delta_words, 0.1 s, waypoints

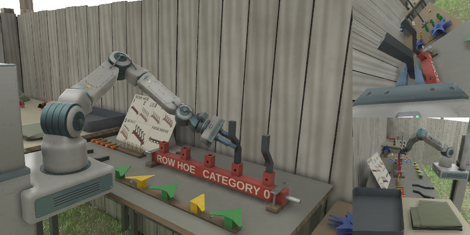R 229 350 1136, 86 40 -31, -50 63 -59, 15. Base. Camera 552, 0 22 98, 100 -2 0

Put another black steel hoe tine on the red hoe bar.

R left 1 down 23 away 1 tipleft 1 close 14 B500500500
